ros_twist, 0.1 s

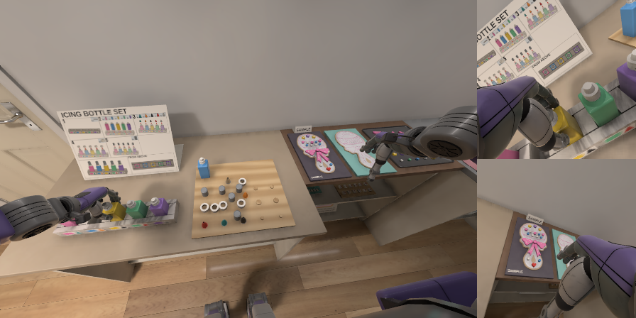R 332 -450 1062, 0 0 -100, 88 -48 0, 96, tips 15 -12 123, 21 106 124, 4 106 125, -13 107 122. L 382 381 906, 0 0 -100, -100 4 0, 36, tips 15 -20 124, 23 -71 125, 6 -71 125, -10 -42 56. Base. Camera 84 -12 1430, 65 -10 -75, -15 -99 0

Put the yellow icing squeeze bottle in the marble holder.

right_twist: {linear: {x: 0.000, y: 0.000, z: 0.000}, angular: {x: 0.00, y: 0.00, z: 0.00}}
right_gripper: {position: 0.096}
right_thumb: {thumb_x: 0.000, thumb_y: 0.000, thumb_z: 0.000}
right_index: {index_x: 0.000, index_y: 0.000, index_z: 0.000}
right_middle: {middle_x: 0.000, middle_y: 0.000, middle_z: 0.000}
right_ring: {ring_x: 0.000, ring_y: 0.000, ring_z: 0.000}
left_twist: {linear: {x: -0.007, y: -0.006, z: -0.001}, angular: {x: 0.00, y: 0.00, z: 0.00}}
left_gripper: {position: 0.021}
left_thumb: {thumb_x: 0.000, thumb_y: 0.000, thumb_z: 0.000}
left_index: {index_x: 0.000, index_y: 0.000, index_z: 0.000}
left_middle: {middle_x: 0.000, middle_y: 0.000, middle_z: 0.000}
left_ring: {ring_x: 0.000, ring_y: 0.000, ring_z: 0.000}
cmd_vel: {linear: {x: 0.000, y: 0.000}, angular: {z: 0.00}}
